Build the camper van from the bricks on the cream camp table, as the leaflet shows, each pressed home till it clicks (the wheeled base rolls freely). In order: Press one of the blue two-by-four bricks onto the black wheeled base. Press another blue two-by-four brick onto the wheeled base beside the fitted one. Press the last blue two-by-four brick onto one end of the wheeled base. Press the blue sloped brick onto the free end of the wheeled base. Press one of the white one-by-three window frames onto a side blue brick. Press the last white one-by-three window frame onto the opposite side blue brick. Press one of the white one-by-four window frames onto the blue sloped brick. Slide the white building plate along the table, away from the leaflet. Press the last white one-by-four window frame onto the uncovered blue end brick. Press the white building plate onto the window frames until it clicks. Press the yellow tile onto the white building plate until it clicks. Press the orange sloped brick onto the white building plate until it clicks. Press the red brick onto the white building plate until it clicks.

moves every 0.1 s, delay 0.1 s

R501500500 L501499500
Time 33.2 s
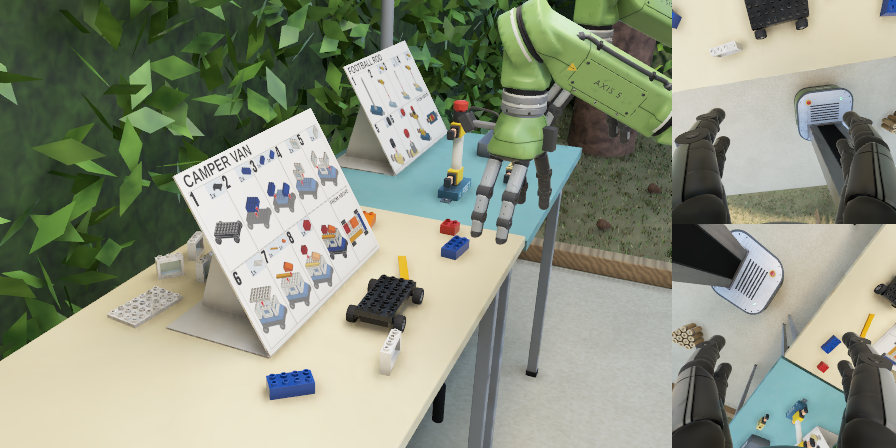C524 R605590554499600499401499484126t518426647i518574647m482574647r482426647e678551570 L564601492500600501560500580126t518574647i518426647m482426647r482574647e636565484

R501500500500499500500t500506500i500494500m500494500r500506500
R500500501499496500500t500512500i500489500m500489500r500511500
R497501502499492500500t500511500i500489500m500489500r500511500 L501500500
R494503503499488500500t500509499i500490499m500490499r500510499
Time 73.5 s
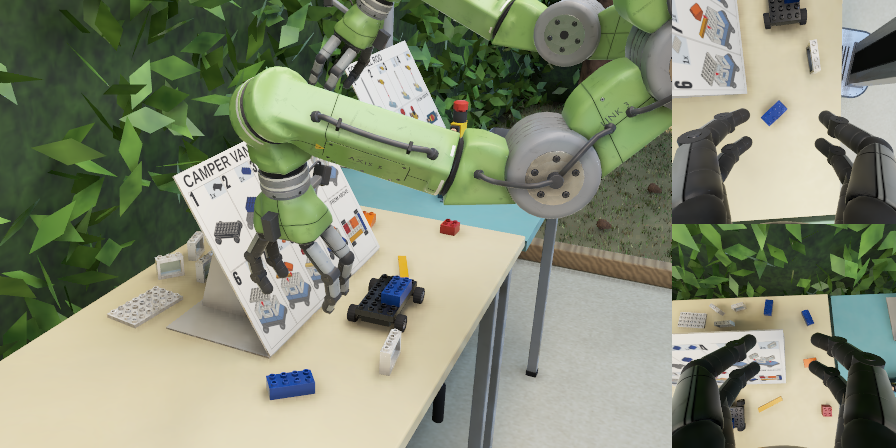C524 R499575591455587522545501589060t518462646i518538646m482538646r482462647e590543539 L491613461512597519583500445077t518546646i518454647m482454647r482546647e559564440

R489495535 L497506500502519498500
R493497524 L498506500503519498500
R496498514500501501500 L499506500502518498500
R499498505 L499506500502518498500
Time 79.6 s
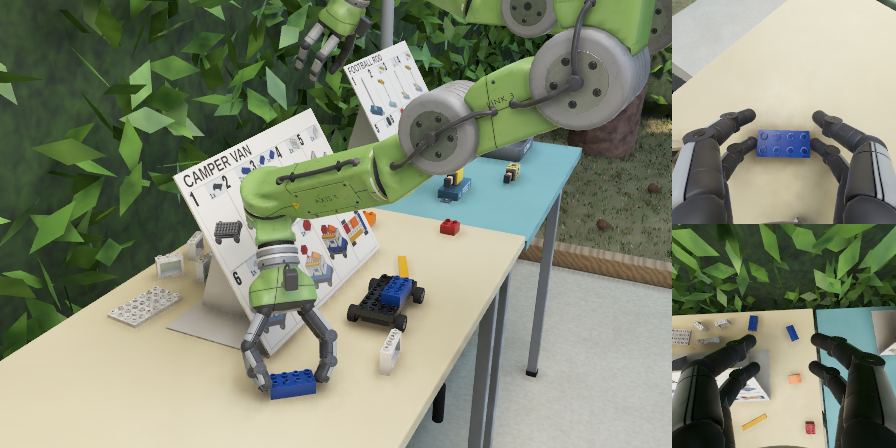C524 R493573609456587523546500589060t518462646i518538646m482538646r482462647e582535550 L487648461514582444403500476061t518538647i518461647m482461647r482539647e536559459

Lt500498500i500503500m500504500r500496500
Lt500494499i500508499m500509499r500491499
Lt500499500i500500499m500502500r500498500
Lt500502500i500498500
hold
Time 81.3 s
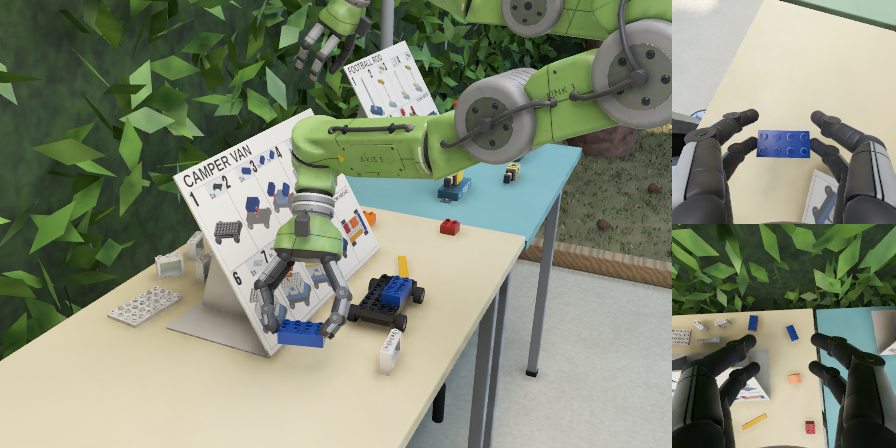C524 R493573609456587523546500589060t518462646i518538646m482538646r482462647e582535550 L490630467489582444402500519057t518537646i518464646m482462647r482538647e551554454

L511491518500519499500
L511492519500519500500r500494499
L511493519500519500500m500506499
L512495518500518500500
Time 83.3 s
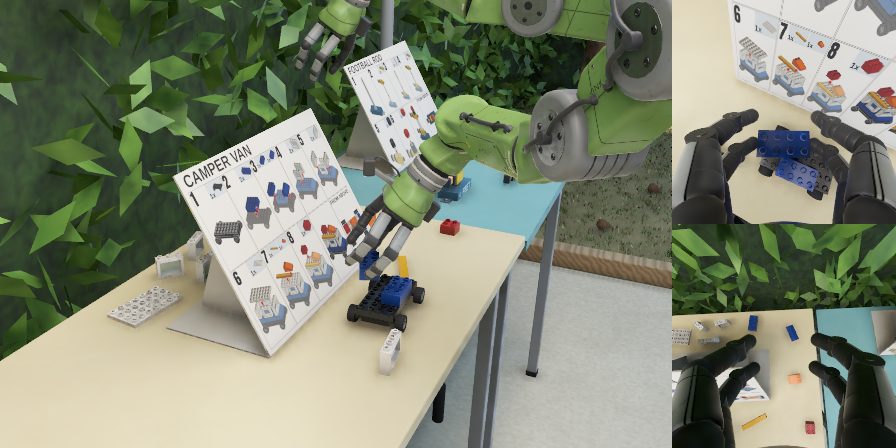C524 R493573609456587523546500589060t518462646i518538646m482538646r482462647e582535550 L513626512443582504507501600058t518537646i518464646m482462647r482538647e568555437

L509506516501518500500
L508508512501517499500
L506510508500514499500m500509499
L503510504500508500500
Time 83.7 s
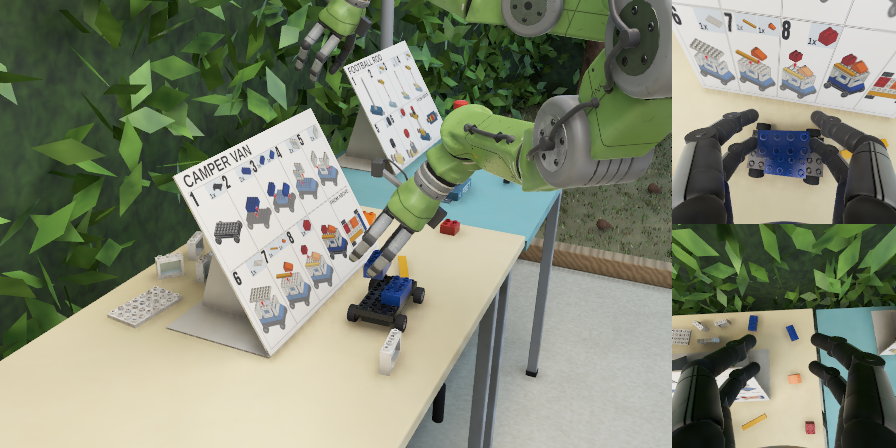C524 R493573609456587523546500589060t518462646i518538646m482538646r482462647e582535550 L517629519446582518533500594058t518537646i518464646m482462647r482538647e569556435

L501508501501504500500r500491498
L501504499
Lr500490498
L501500499
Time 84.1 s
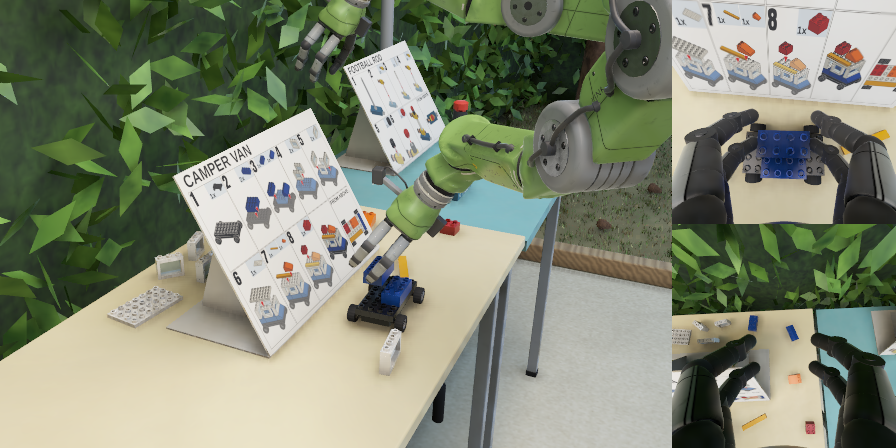C524 R493573609456587523546500589060t518462646i518538646m482538646r482462647e582535550 L517632520447582522538500592058t518537646i518464646m482462647r482538646e569557435

hold
L500500500m500510499e499495504
L500503501r500490499e499496505
Re499498500 L499507502500501500500e499502505
L500510501
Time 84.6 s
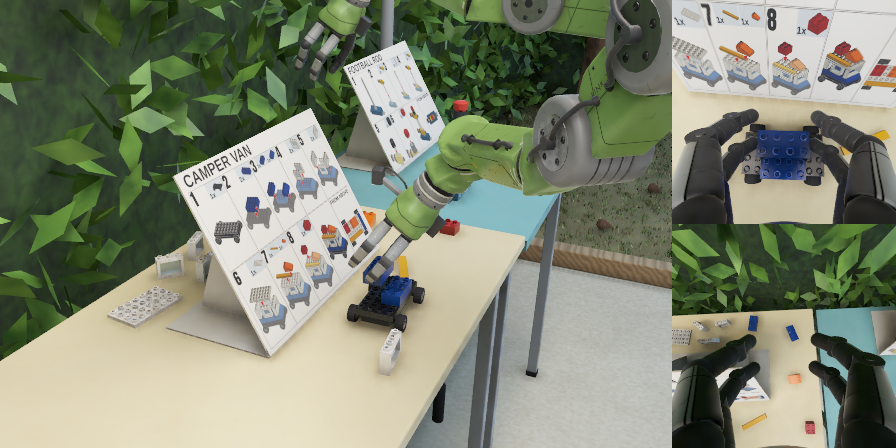C524 R493573609456587523546500589060t518462646i518538646m482538646r482462647e582534550 L517633520447582522538500592058t518537646i518464646m482462647r482537646e569556436

L501509500
L502508498
L502507498m500511499
L502506499
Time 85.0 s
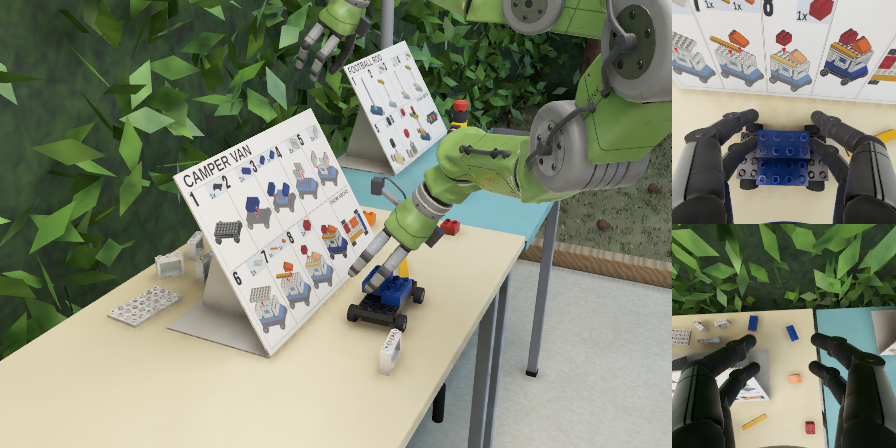C524 R493573609456587523546500589060t518462646i518538646m482538646r482462647e582534550 L517637520447582522539500592058t518537646i518464646m482462647r482537646e568558437

L501505500
hold
Lr500489499
hold
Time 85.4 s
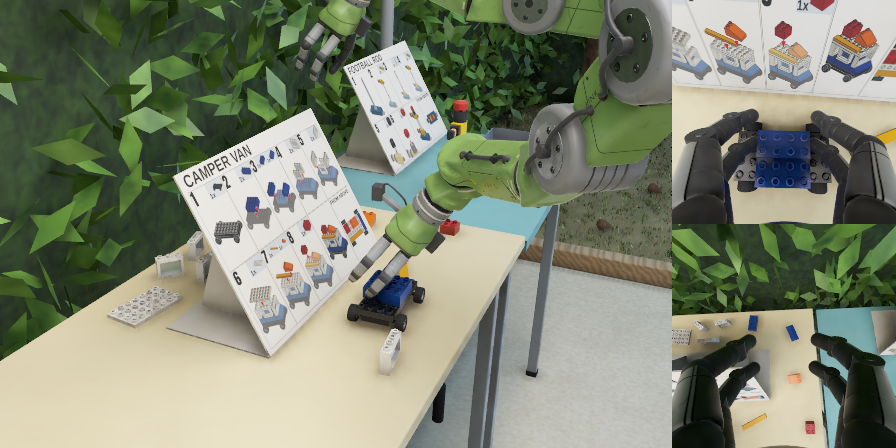C524 R493573609456587523546500589060t518462646i518538646m482538646r482462647e582534550 L517639520447582522539500592058t518537646i518464646m482462647r482538646e568558437

Lm500511499
hold
L501501499
Lt500502500i500497500m500509499r500491499
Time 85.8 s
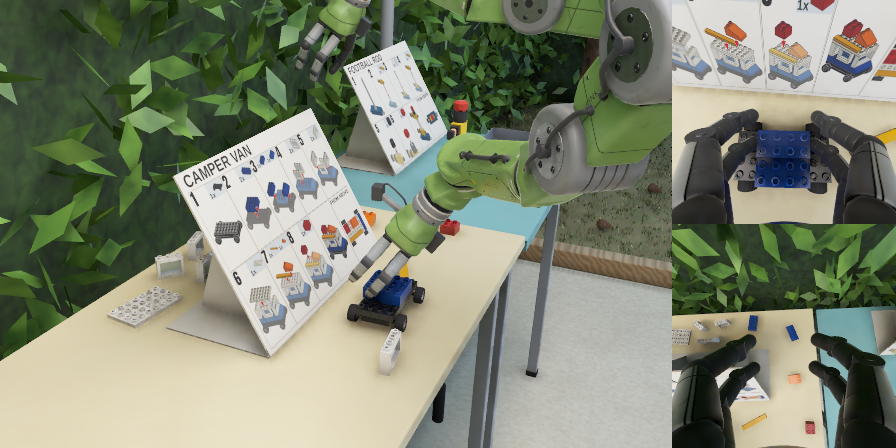C524 R493573609456587523546500589060t518462646i518538646m482538646r482462647e582534550 L517639520447582522539500592058t518537646i518464646m482462647r482538646e568558437

Lt500507500i500492500m500503500r500497500
Lm500502500r500499500
Lm500501500r500499500
L500501499m500499500r500501500
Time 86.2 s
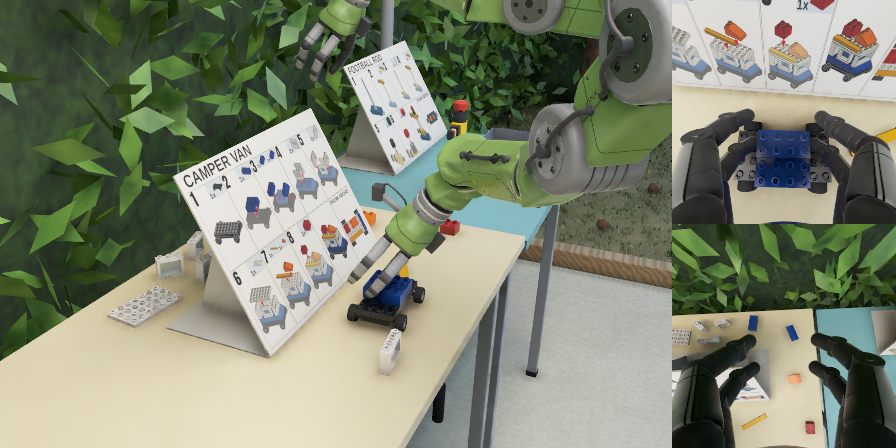C524 R493573609456587523546500589060t518462646i518538646m482538646r482462647e582534550 L517639520447582522539500592069t518543646i518458647m482462647r482538647e568558437

Lm500498500r500501500
Lm500498500r500502500
Lm500497500r500503500
Lm500496500r500504500
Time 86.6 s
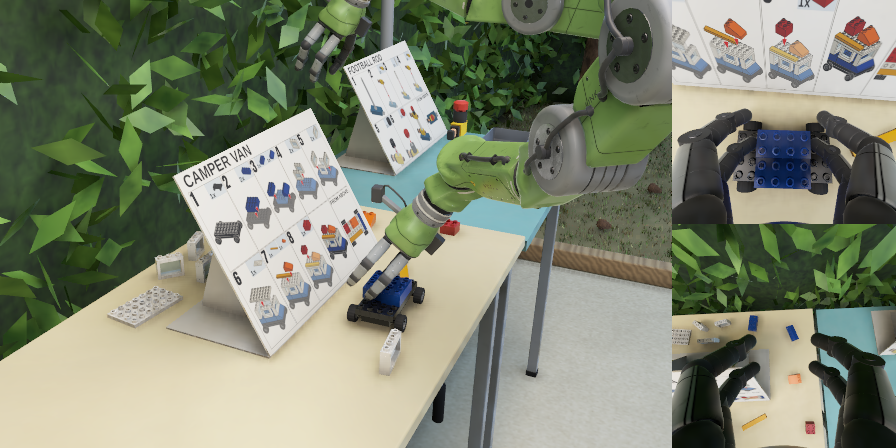C524 R493573609456587523546500589060t518462646i518538646m482538646r482462647e582534550 L517640520447582522539500592072t518544646i518456646m482460647r482540647e568559437

Lm500496500r500504500
hold
hold
L501489500
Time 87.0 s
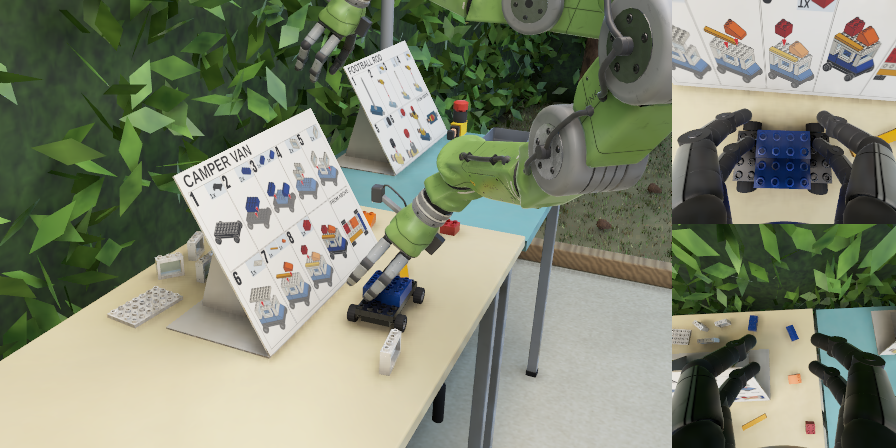C524 R493573609456587523546500589060t518462646i518538646m482538646r482462647e582534550 L517640520447582522539500592072t518544646i518456646m482456647r482544647e568559437

L501481500
L501485499
L500493499
hold
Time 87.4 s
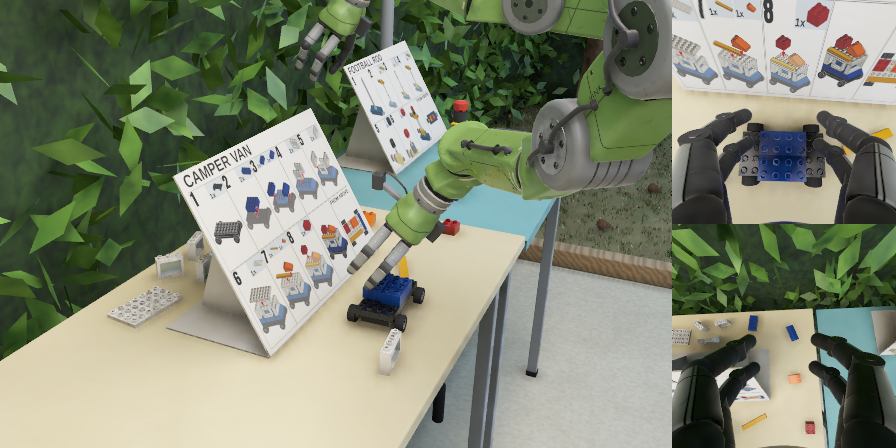C524 R493573609456587523546500589060t518462646i518538646m482538646r482462647e582534550 L517634520447582522539500592072t518544646i518456646m482456647r482544647e569557436

hold
Lt500497500i500503500m500503500r500497500
Lt500491500i500509500m500508500r500492500
Lt500488500i500512500m500512500r500488500
Lt500488500i500512500m500512500r500488500
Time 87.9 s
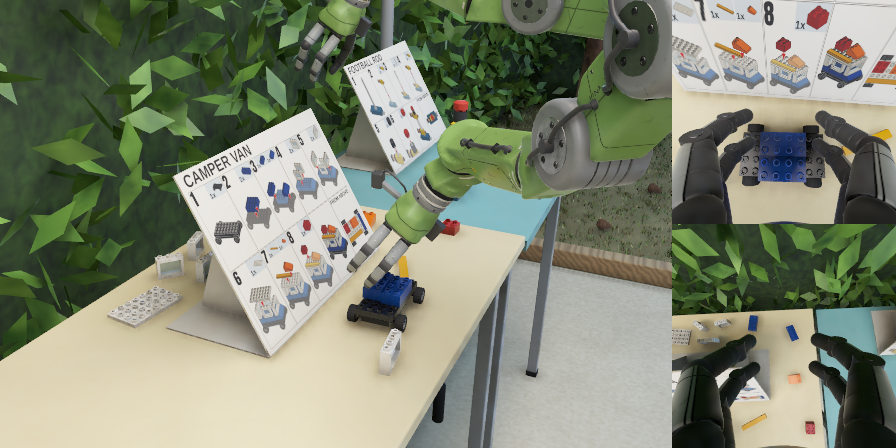C524 R493573609456587523546500589060t518462646i518538646m482538646r482462647e582534550 L517634520447582522539500592065t518540646i518459646m482459647r482541647e569557436

Lt500488500i500512500m500512500r500488500
Lt500488500i500512500m500512500r500488500
Lt500488500i500512500m500513500r500488500
Lt500499500i500502500m500502500r500498500
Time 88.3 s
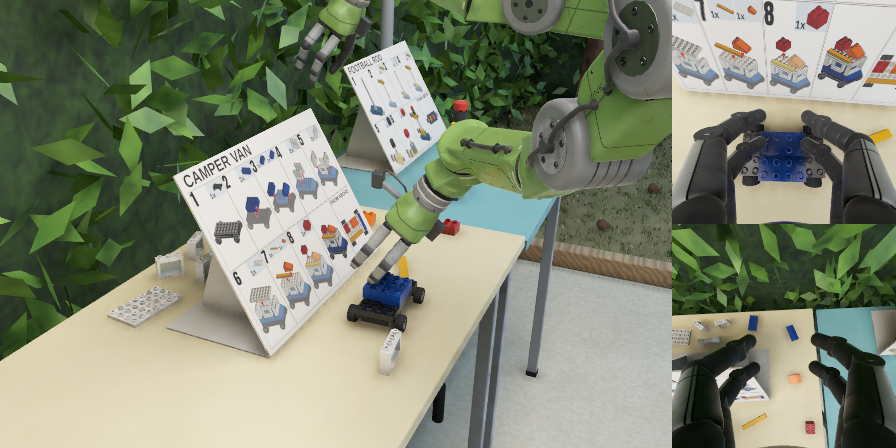C524 R493573609456587523546500589060t518462646i518538646m482538646r482462647e582534550 L517634520447582522539500592034t518524646i518474647m482473647r482527647e569557436

Lt500496499i500507498m500508498r500493498
Lt500498500i500502500m500503500r500497500
Lt500496500i500504500m500505500r500496500
Lt500501500i500499500m500500501r500501500
